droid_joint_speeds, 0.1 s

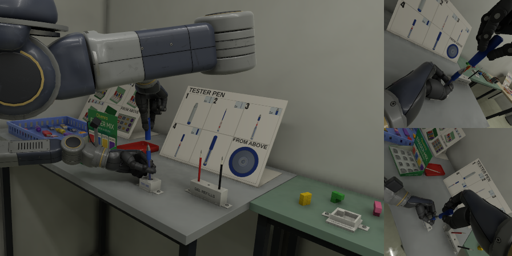R joints 24 102 -91 96 73 -62 44, 512 8 1050, 5 -6 -100, 82 57 1, 6, tips 15 36 124, 24 56 126, 6 59 125, -10 43 56, -22 41 51. L joints 61 23 -86 90 79 -24 23, 522 -11 917, 10 -96 -26, -99 -11 0, 0, tips 19 -44 122, 18 -49 123, 7 -45 62, -10 -43 55, -22 -42 51. Torso joints 588. Base. Camera -91 -660 1248, 75 63 -22, 65 -75 8

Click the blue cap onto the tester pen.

[0.00, 0.00, 0.00, 0.00, 0.00, 0.00, 0.00, 1.00, 0.000, 0.000, 0.000, 0.000, 0.000, 0.000, 0.000, 0.000, 0.000, 0.000, 0.000, 0.000, 0.000, 0.000, 0.000, 0.00, 0.00, 0.00, 0.00, 0.00, 0.00, 0.00, 1.00, 0.000, 0.000, 0.000, 0.000, 0.000, 0.000, 0.000, 0.000, 0.000, 0.000, 0.000, 0.000, 0.000, 0.000, 0.000, 0.000, 0.000, 0.000, 0.00]
